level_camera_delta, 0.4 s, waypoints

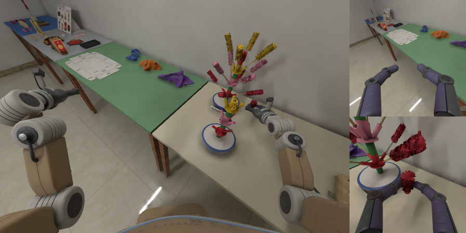R 430 511 523, 9 41 91, 100 0 -10, 22, tips 0 -20 146, 0 19 146. L -432 329 424, -26 44 86, 96 10 25, 41, tips 0 29 146, 0 -28 147. Base. Head -6 49. Camera 623, 0 75 66, 100 0 0

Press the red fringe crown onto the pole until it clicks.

R450400400501446500485t500510497i500487496 L501500500500500500501t500500500i500499500 B500500500 E500500
